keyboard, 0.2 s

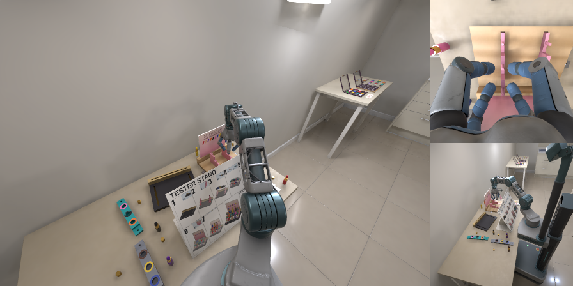R 88 651 747, 0 100 0, -99 0 11, 39, tips 0 -29 157, 29 0 158, 0 29 158, -29 0 158. Base. Camera 758, 0 63 78, 100 0 0

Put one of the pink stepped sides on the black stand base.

> f6 x1
